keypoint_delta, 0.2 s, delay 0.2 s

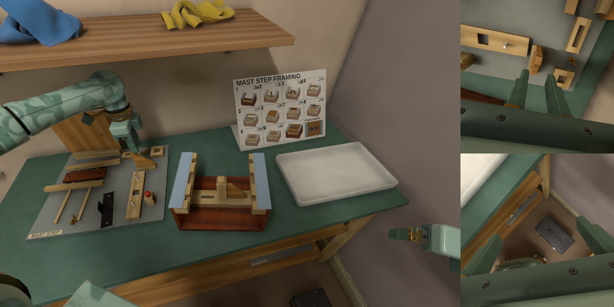R 417 443 159, 14 91 40, 94 1 -34, 110. L -313 463 481, 0 100 0, -15 0 99, 25. Base. Head 20 46. Camera 586, 0 72 69, 100 0 0

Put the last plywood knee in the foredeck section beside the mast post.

R500500500 L501519500 B500500500
